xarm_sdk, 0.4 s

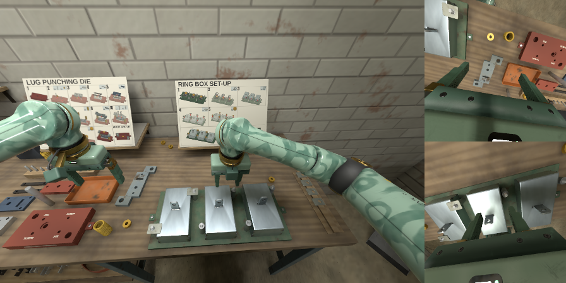R 416 -69 144, 0 1 -100, 0 -100 -1, 57. L 407 319 198, -1 1 -100, -1 100 1, 110. Base. Camera 138 -4 571, 75 -4 -65, -5 -100 0
right.set_servo_cartesian([415.8, -69.0, 143.6, -179.4, -0.1, 0.2])
right.set_gripper_position(438)
left.set_servo_cartesian([407.1, 319.4, 198.0, 179.6, -0.7, -179.2])
left.set_gripper_position(850)
base.move(0.0, 0.0, 0.0)

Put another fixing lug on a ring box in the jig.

right.set_servo_cartesian([400.3, -179.1, 142.1, -179.9, 0.1, 0.2])
left.set_servo_cartesian([406.7, 319.4, 197.9, 179.5, -0.6, -179.2])
base.move(0.0, 0.1, 0.0)
